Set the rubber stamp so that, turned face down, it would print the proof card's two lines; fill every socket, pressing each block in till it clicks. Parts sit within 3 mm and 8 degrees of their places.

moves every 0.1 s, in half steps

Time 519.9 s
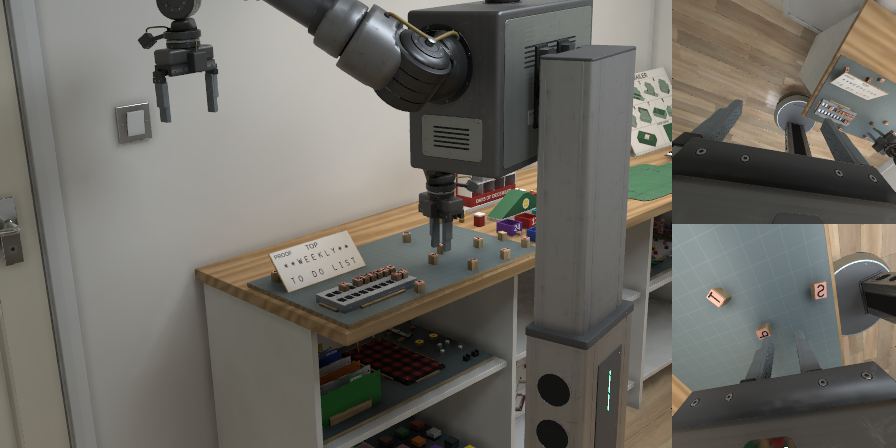C517 R554669748500600500558500419030e590569787 L425569667500600500562500578110e447490610

R602498606500510500500
R600500605500510500500
R600502605500510500500e626462500
R602500606501510498500e614460493
R598500604500510500500e601464487
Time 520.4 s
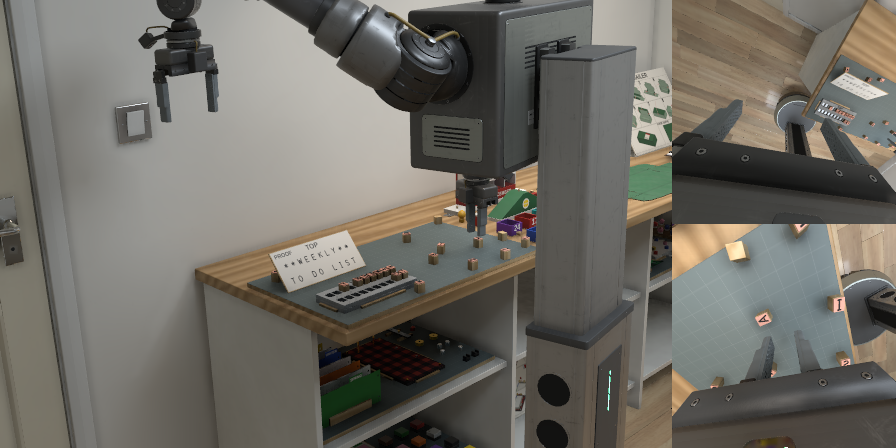C517 R581669777500600500550499414030e624560789 L425569667500600500562500578110e447490610

R598502601500510500500
R593504598502510501500
R570506575502508501500
R546508549
R521504522
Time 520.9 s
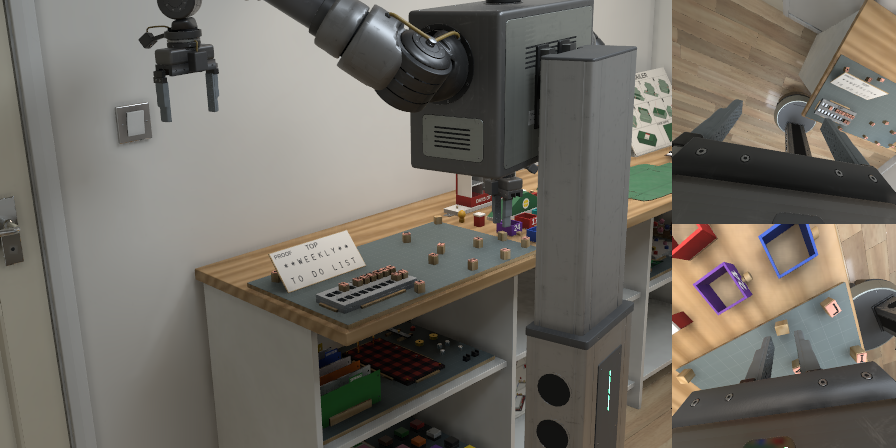C517 R599670795499600500545500411030e640556785 L425569667500600500562500578110e448490610

hold
hold
R498500499
hold
R500510500
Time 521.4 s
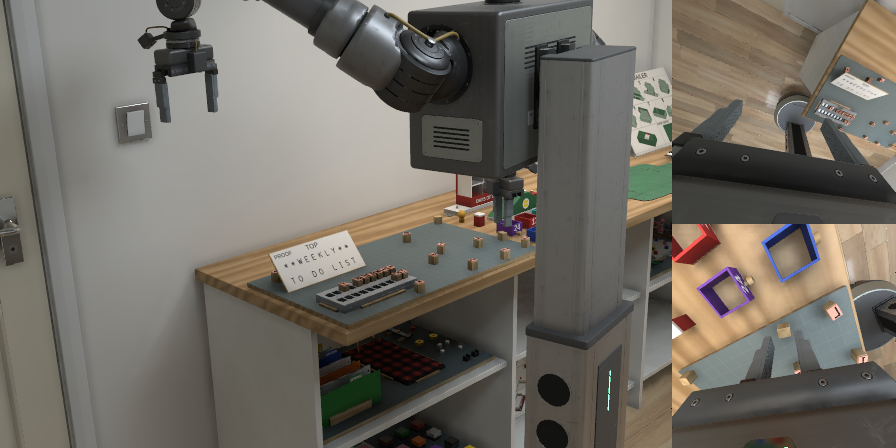C517 R599670795500600500545500411030e641556785 L425569667500600500562500578110e448490610

R498526499
R498534499501498498500
R499532497
R500522500
R501514498
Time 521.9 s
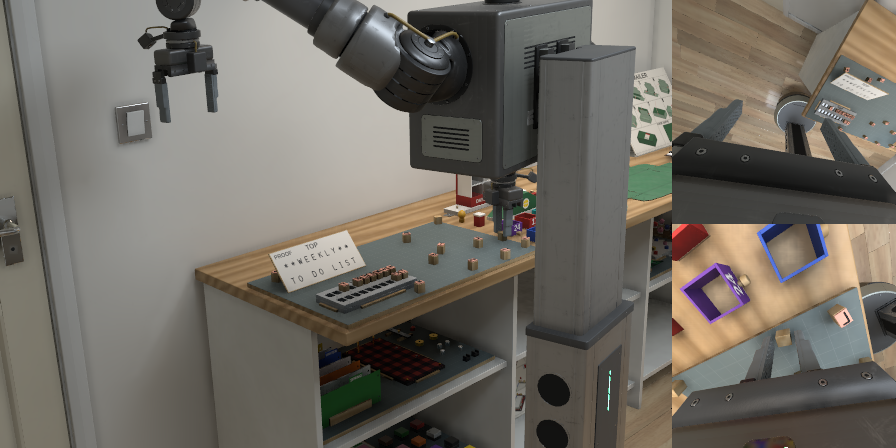C517 R599677795500600500546500411030e637559786 L425569667500600500562500578110e448490610

R500506500499500502480
hold
R500500500500500500500
hold
R500486500
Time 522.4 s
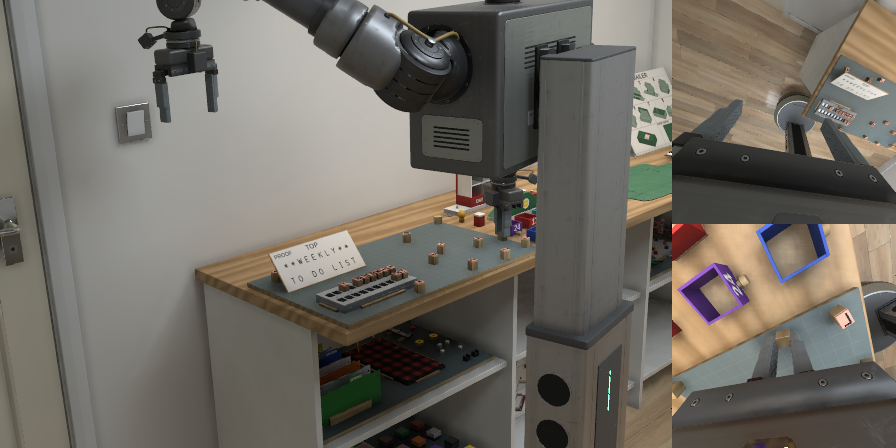C517 R599677795500600500546500411019e637560786 L425569667500600500562500578110e448490610

R500460500
R495442494
R484442481500498500500
R462458460500496500500e491484506
R438480435500494500500
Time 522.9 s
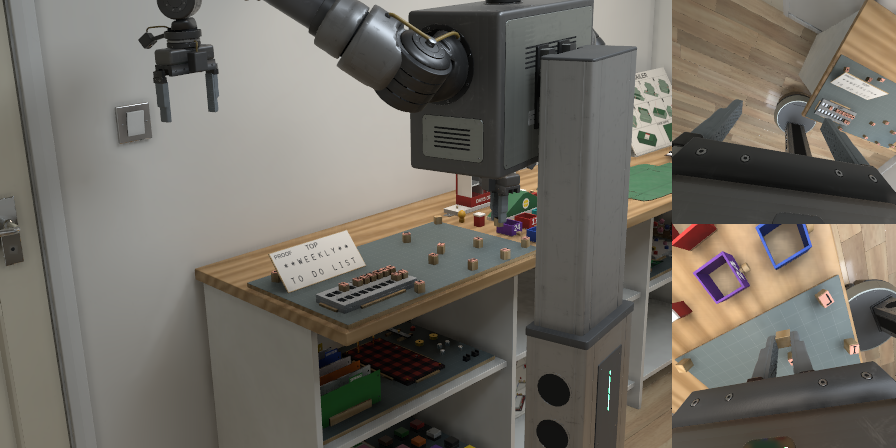C517 R594666790500600501547501412019e640555785 L425569667500600500562500578110e448490610

R418494415498492499500
R408500405498492499500
R406500404500492500500
R407502402500492500500e391528515
R407500402500490500500e379528509
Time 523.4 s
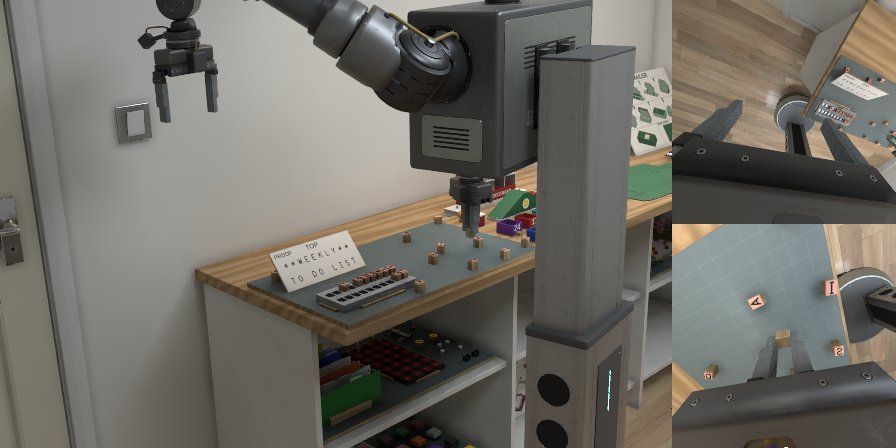C517 R572666767500600500553500415019e620561790 L425569667500600500562500578110e448490610

R405500401498490499500e364528501
R409500403498492499500
R406500404500492500500
R407500402500492500500
R407500402500492500500
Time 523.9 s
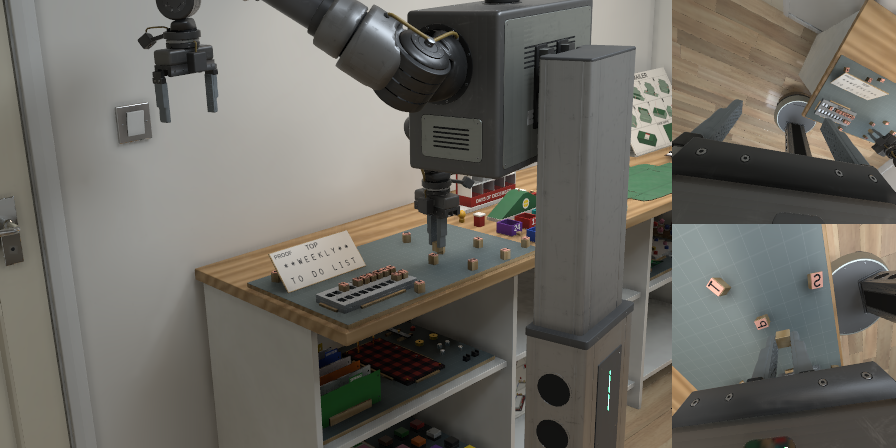C517 R549666744500600500559500419019e587568787 L425569667500600500562500578110e447490610

R407500402499492502500e362520446
R407498402499490502500
R409500406500490500500
R412502406500492500500
R425506419500494500500
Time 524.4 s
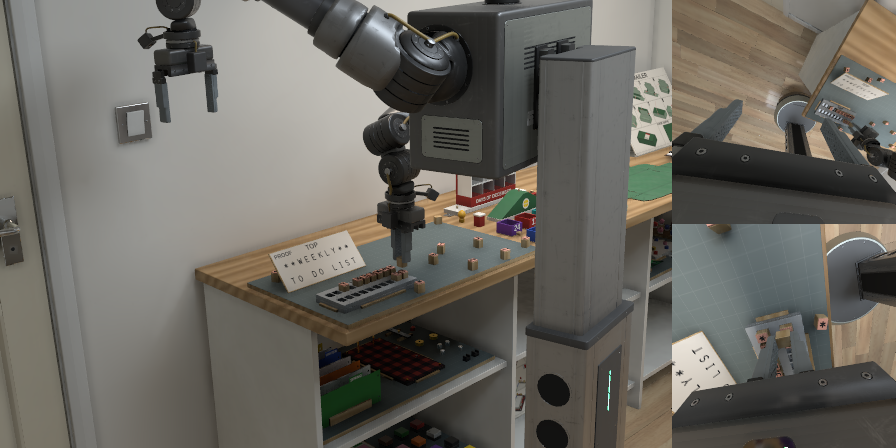C517 R526666720500600500565500424019e555573771 L425569667500600500562500578110e448490610

R446506444500496500500
R472506471
R488504489
hold
hold
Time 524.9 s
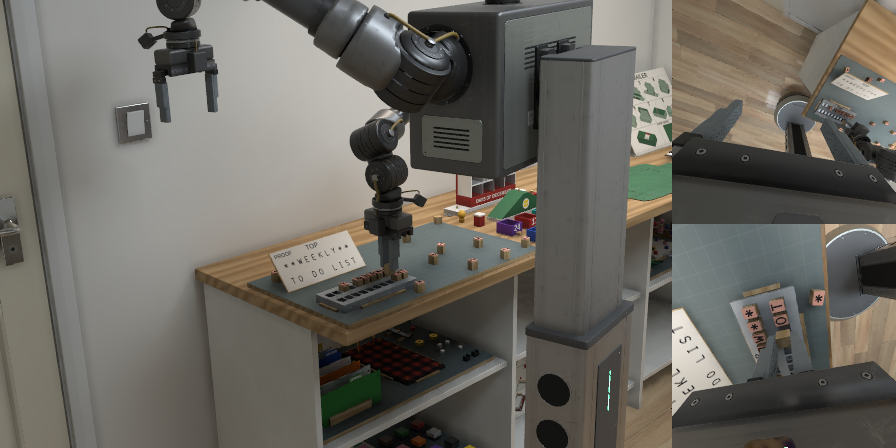C517 R521668715500600500566500425019e547575764 L425569667500600500562500578110e448490610

hold
R501512498
R501526498
R500530500
R502524501
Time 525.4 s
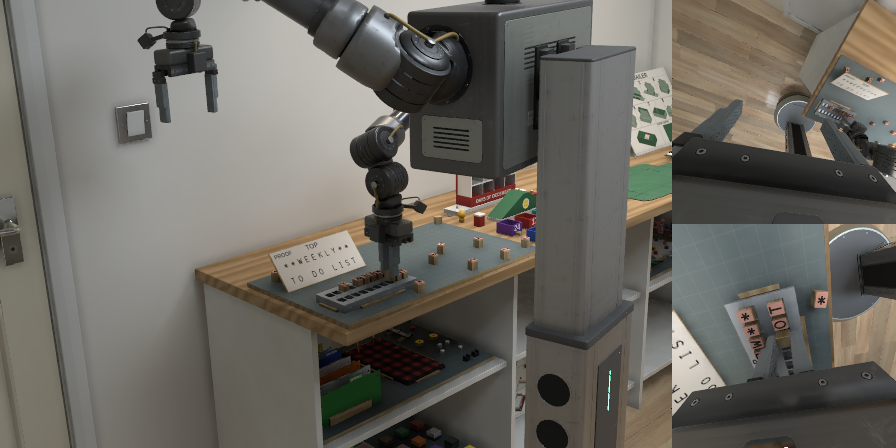C517 R521672715500600500566500425019e548578763 L425569667500600500562500578110e448490610

R500518500
R499516497
R498516499e498504496
R500514500
R500514500
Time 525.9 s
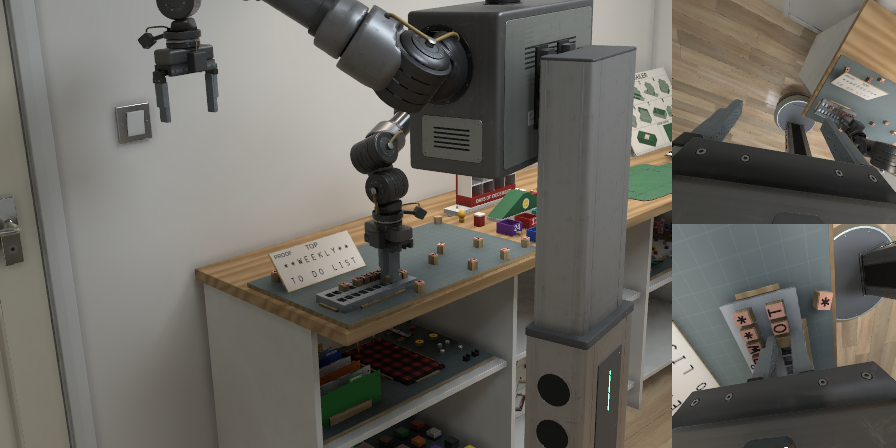C517 R521675714500600500566500425019e548579762 L425569667500600500562500578110e448490610

R500518500
hold
R500518500
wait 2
R500508500500500500510
R500502500500500500511
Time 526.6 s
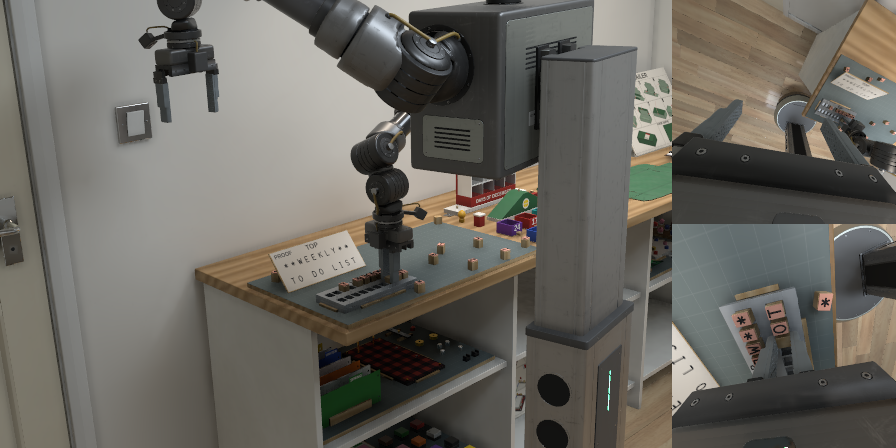C517 R521675714500600500566500425019e548580762 L425569667500600500562500578110e448490610

hold
R500500500
hold
hold
hold
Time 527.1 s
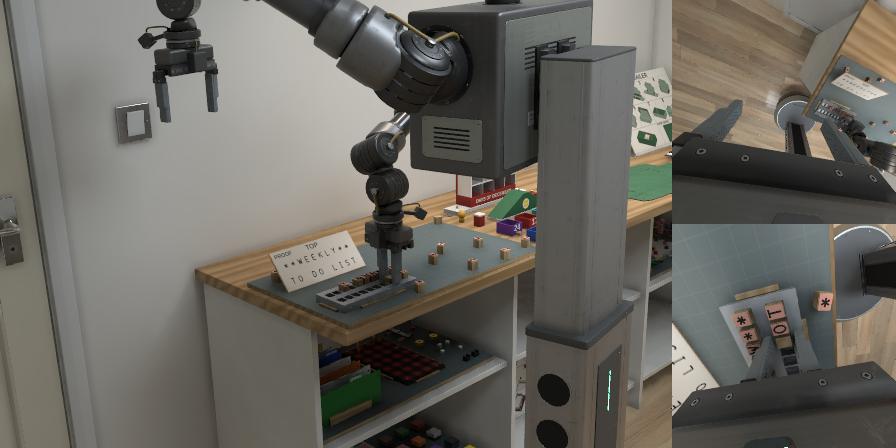C517 R521675714500600500566500425030e548580762 L425569667500600500562500578110e448490610

R500498500
R500484500
R502470501
R513466509500506500500
R530474520500512500500
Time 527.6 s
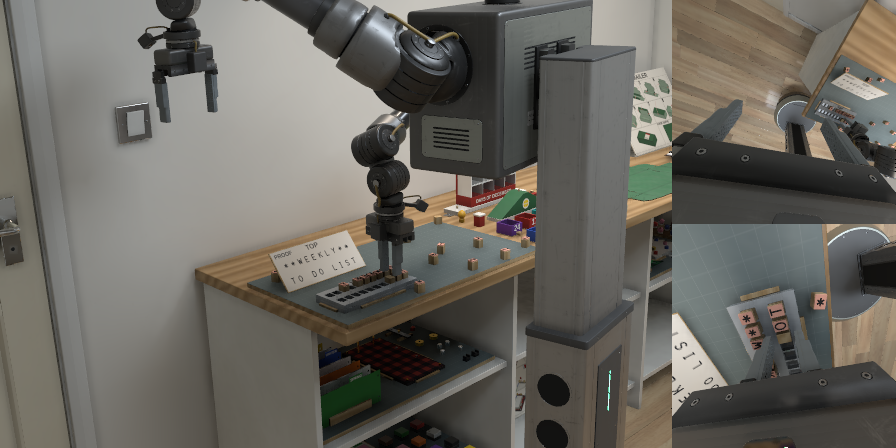C517 R522671715500600500565500424030e548577763 L425569667500600500562500578110e448490610

R558486542500524500500
R585496563500536500500
R603500576500544500500e608494572
R608500579500546500500e619488570
R608500579500546500500e631486563
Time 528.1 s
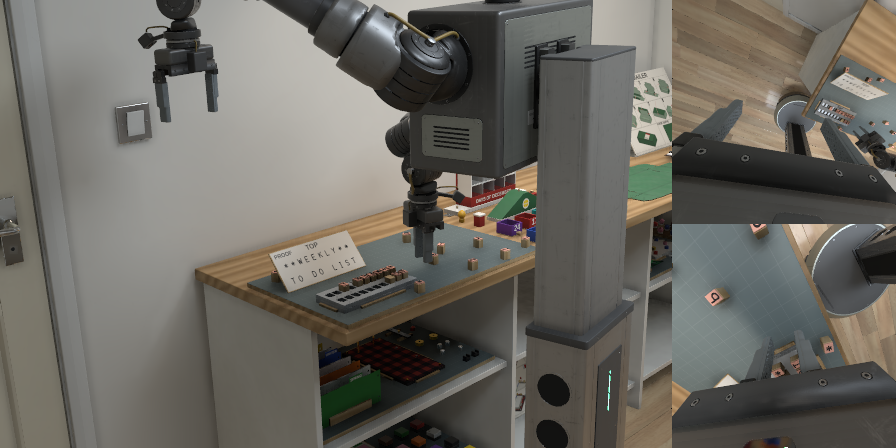C517 R541669730500600500540500408030e569575778 L425569667500600500562500578110e447490610

R608502576500546500500e641486556
R608500576500546500500e648480546
R608500576500546500500e652474537
R608500579500546500500
R608502579500546500500
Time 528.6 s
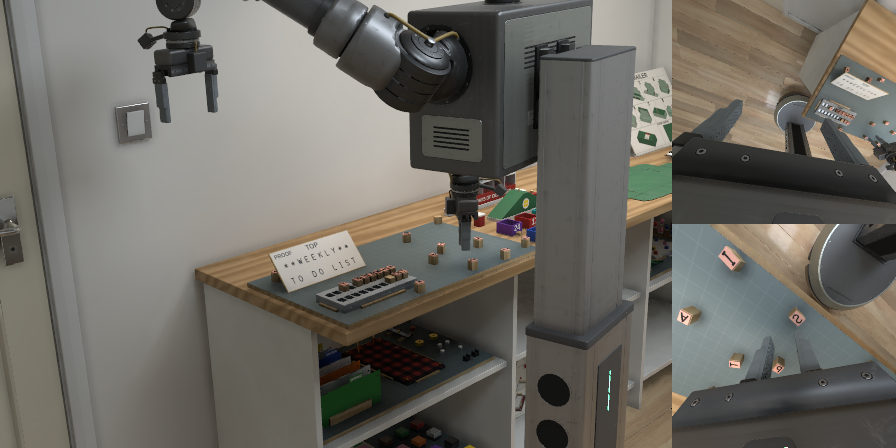C517 R570669751500600500497500400030e605570788 L425569667500600500562500578110e447490610

R608500579500548500500
R608500576500548500500
R607500578500546500500
R607500578500546500500
R605502577500546500500
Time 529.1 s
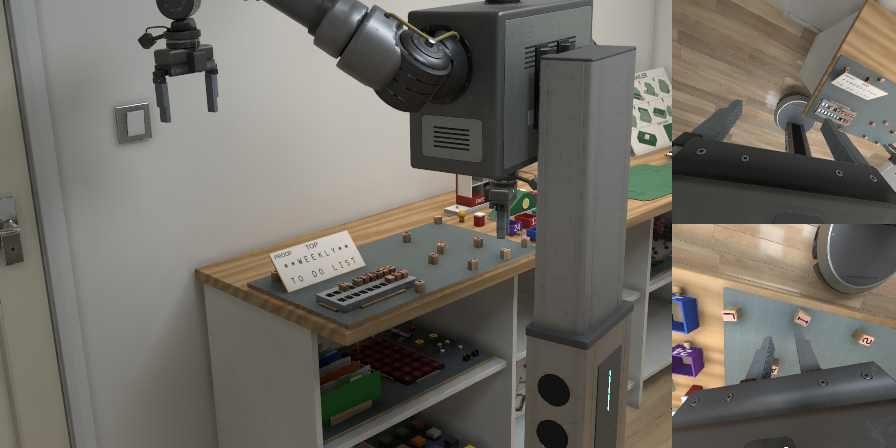C517 R597669769500600500459500409030e639560785 L425569667500600500562500578110e448490610

R598504572500542500500
R576506555500532500500
R548506536500522500500
R522506518
hold
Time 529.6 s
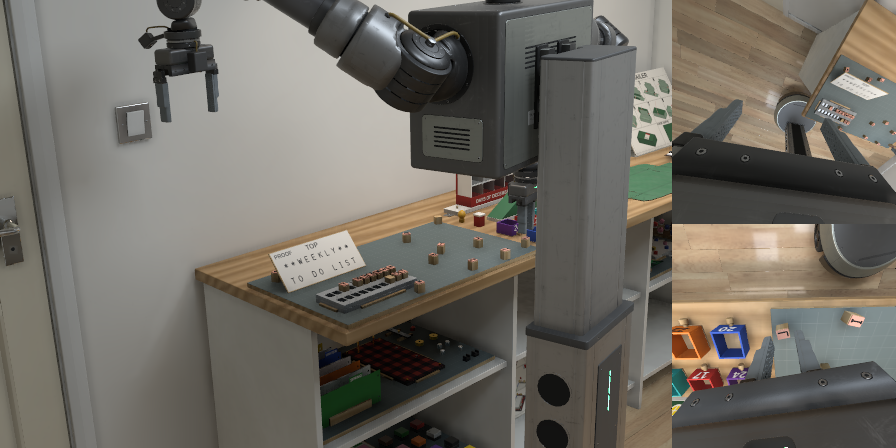C517 R611670780500600500441500420030e652554780 L425569667500600500562500578110e447490610

R500500500
hold
hold
hold
R500516500
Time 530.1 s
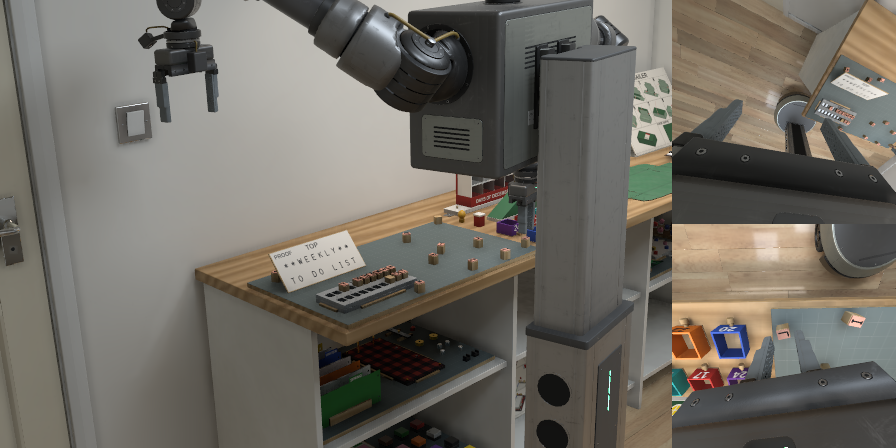C517 R611670780500600500441500419030e653554780 L425569667500600500562500578110e448490610

R499532502500498500500
R502536501e479512510
R501528503500498500500e483510508
R499516502
R501510498500500500480
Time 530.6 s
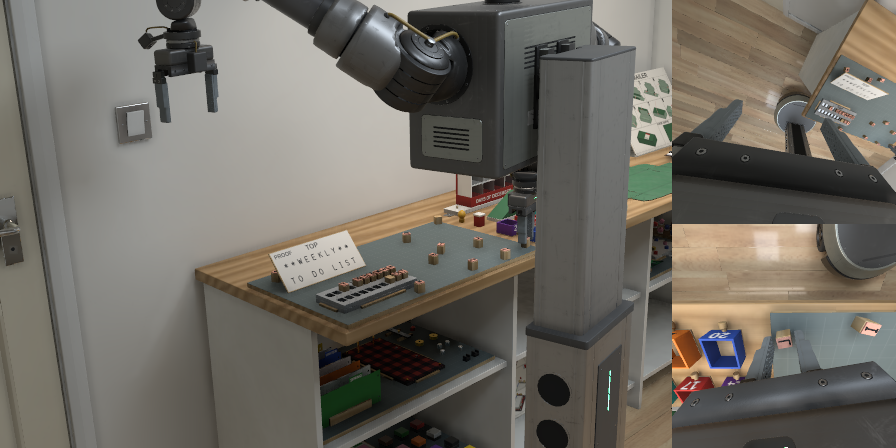C517 R611677780500600500442500419030e649558781 L425569667500600500562500578110e448490610

hold
hold
hold
hold
hold
R500496500
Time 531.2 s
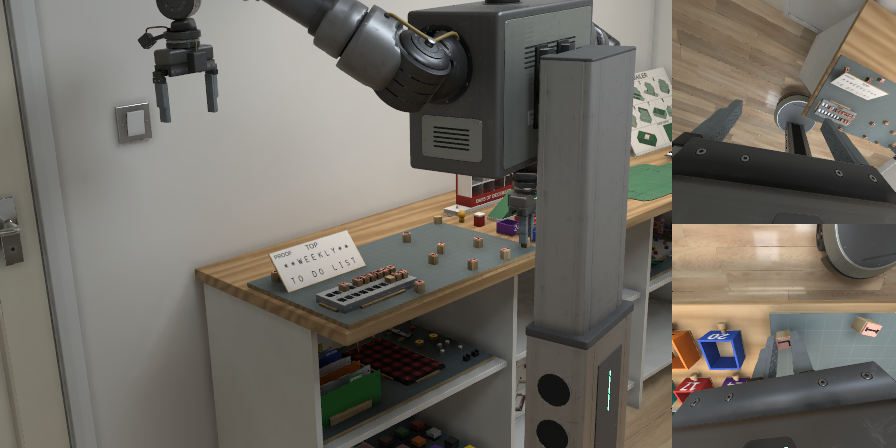C517 R611678780500600500442500419019e649558781 L425569667500600500562500578110e448490610

R500472500
R497448498500498500500
R486440488500494500500
R470450477500488500500
R440470454500478500500
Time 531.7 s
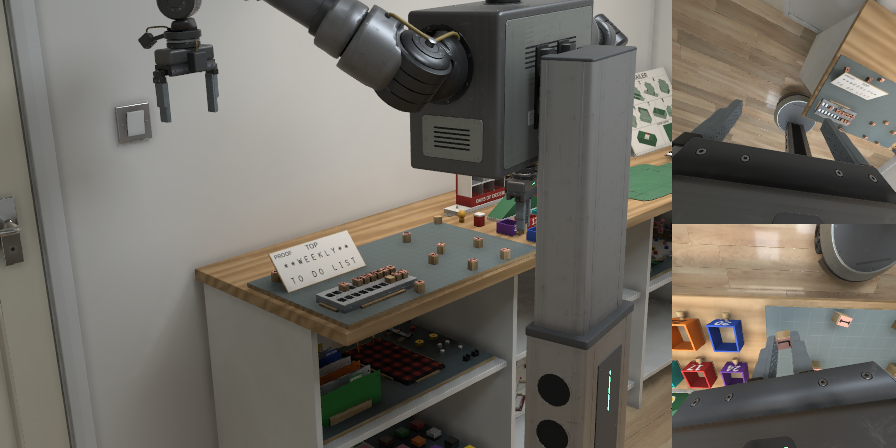C517 R609667778500600500445500417019e652554780 L425569667500600500562500578110e448490610

R409488435500468500500
R391500418500462500500e396542538
R388502416500460500500
R385500413500458500500
R386498412498458499500
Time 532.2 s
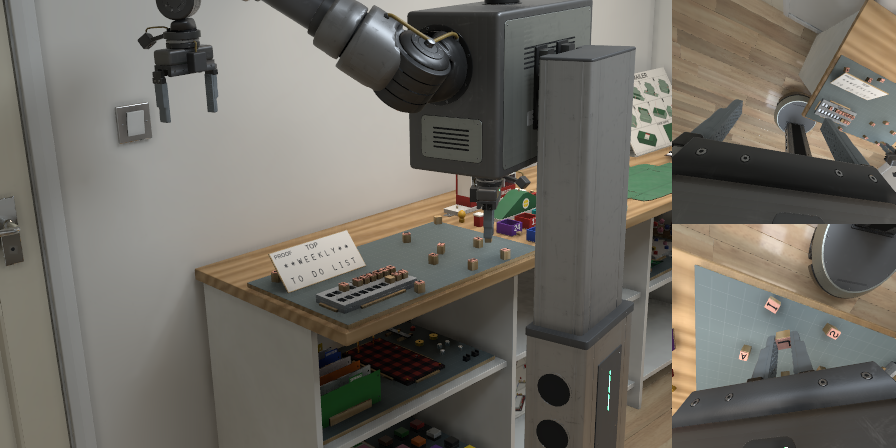C517 R584666760500600500473500404019e628563788 L425569667500600500562500578110e448490610

R385498413500458500500
R386500415500458500500e328538493
R385500413500458500500e323532478
R388500413500458500500e328526464
R386500412500458500500e337522451
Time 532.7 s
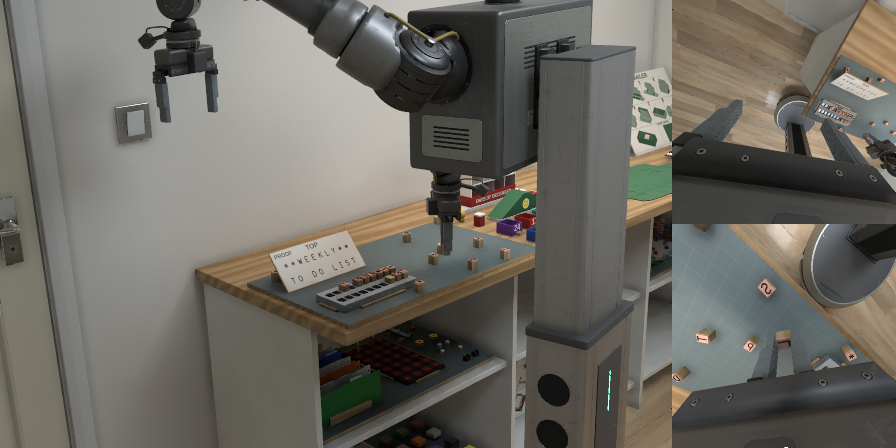C517 R553666737500600500512500401019e587572785 L425569667500600500562500578110e448490610

R389500414500460500500e343512438
R386498415500460500500e343490431
R386498415500458500500e355486422
R386498415500458500500e374492416
R388500413500458500500e390498410
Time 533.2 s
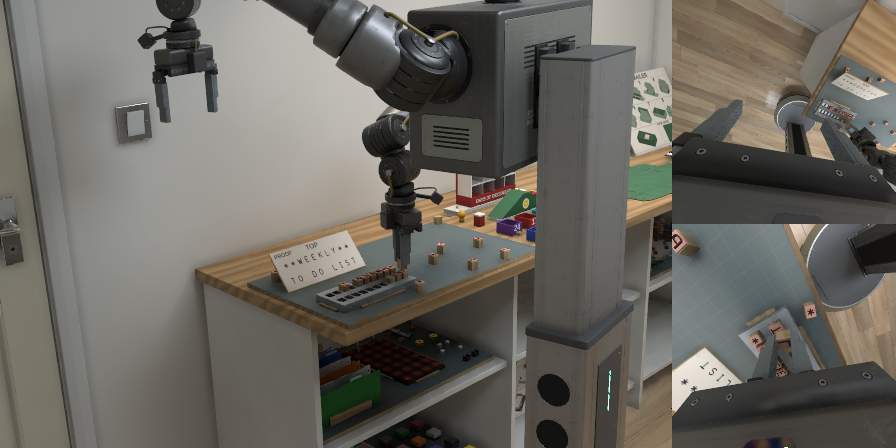C517 R526666716501600500545500411019e551572768 L425569667500600500562500578110e447490610

R389502414499460502500e401496408
R396504421499462502500e417498409
R421506438499470502500
R450506460500480500500
R477506484
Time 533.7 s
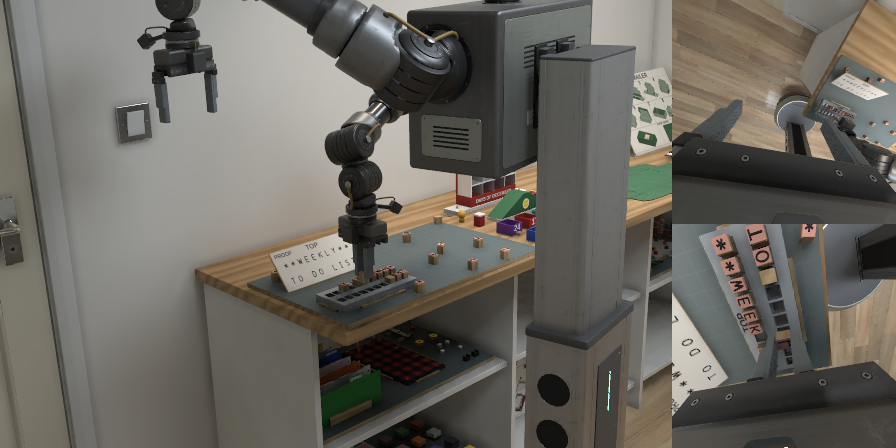C517 R506667701500600500565500424019e533572749 L424569667500600500562500578110e447490610

hold
R502500501
hold
hold
R500514500
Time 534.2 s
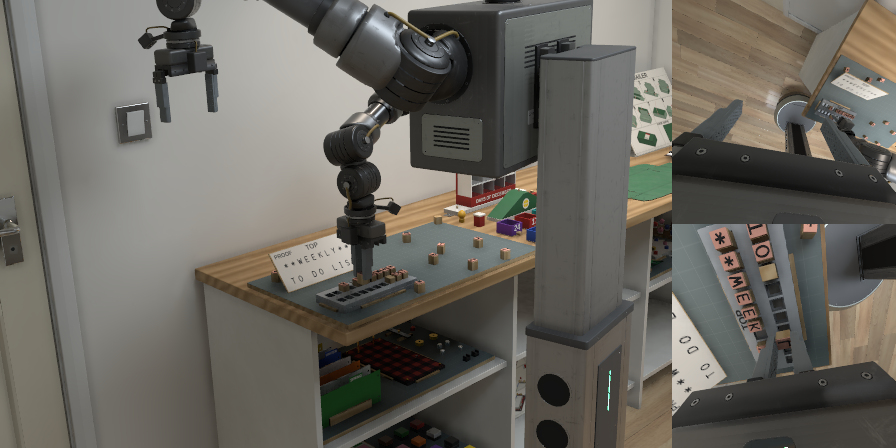C517 R505668701500600500566500425019e532572748 L425569667500600500562500578110e447490610

R502526501
R503532499
R501524498
R498518499
R498514499
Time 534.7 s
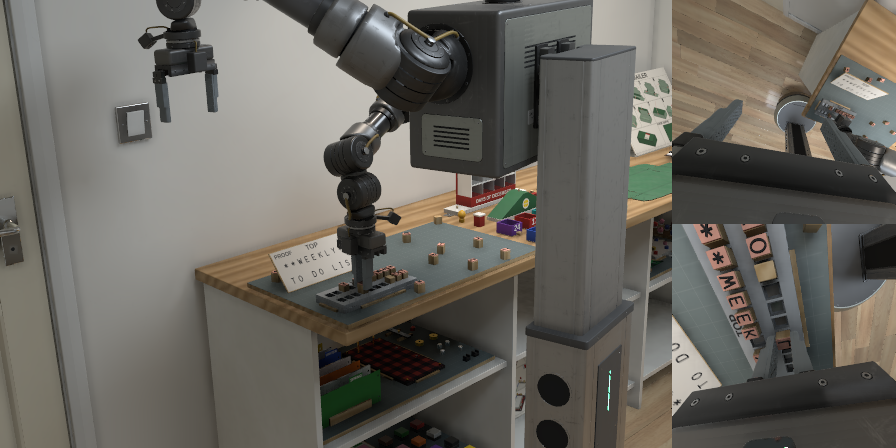C517 R505674701500600500566500425019e533576747 L425569667500600500562500578110e447490610

R500514500
R500516500
R500514500
R500516500
hold
